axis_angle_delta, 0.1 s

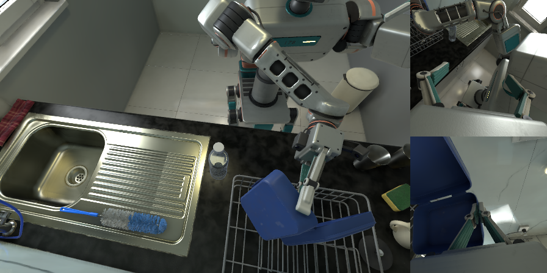R 860 -155 1209, 90 -43 1, 3 9 100, 2. L 333 97 1324, 10 -76 -64, -94 -28 19, 144. Camera 934 -330 1646, -48 -5 -88, -1 100 -5

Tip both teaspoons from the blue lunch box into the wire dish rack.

right position: -0.5 0.7 0.3; rotation: -0.90 -0.43 -0.04 2.2; gripper: 0.0
left position: 0.0 0.0 0.0
